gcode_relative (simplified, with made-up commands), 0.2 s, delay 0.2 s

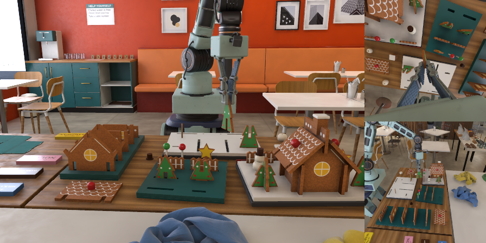R 473 98 215, 1 0 -100, 43 -90 0, 7. Base. Camera 1452 14 382, -97 -6 -24, -6 100 -1

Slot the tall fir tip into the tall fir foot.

G91 G1 X-29.7 Y25.7 Z2.2 A0.0 B0.1 C-8.1 S0.0
